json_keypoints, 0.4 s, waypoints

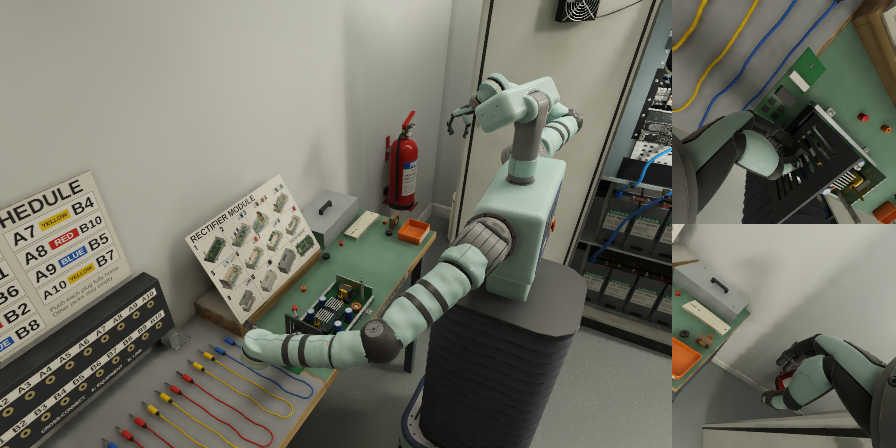R 296 -407 371, 0 0 -100, 98 -18 0, 39, tips 13 14 105, 20 64 106, 5 65 105. L 414 450 78, -1 -98 -19, 0 -19 98, 7, tips 13 -28 104, 21 -47 105, 6 -47 105. Base. Camera -113 1045 995, 45 -69 -57, -85 -52 -4
{"right": {"points": [296.3, -406.6, 490.9, 267.6, -401.5, 370.9, 325.2, -412.0, 371.0], "thumb": [12.9, 13.5, 104.9], "index": [20.0, 64.5, 105.8], "middle": [5.4, 64.8, 105.5]}, "left": {"points": [414.4, 567.9, 101.5, 413.5, 447.5, 91.5, 413.5, 452.8, 65.0], "thumb": [13.0, -27.5, 104.1], "index": [20.8, -46.8, 104.8], "middle": [5.6, -47.4, 104.8]}, "base": [0.0, 0.0, 0.000]}

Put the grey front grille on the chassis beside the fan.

{"right": {"points": [296.1, -406.6, 491.0, 267.4, -401.5, 371.0, 325.0, -412.0, 371.0], "thumb": [12.8, 13.3, 104.8], "middle": [5.4, 64.2, 105.4]}, "left": {"points": [417.9, 568.2, 92.7, 415.4, 448.0, 85.9, 415.0, 450.8, 66.1], "thumb": [15.1, -45.1, 97.1], "index": [18.5, -38.1, 101.3], "middle": [4.2, -39.1, 101.0]}, "base": [0.0, 0.2, 0.000]}
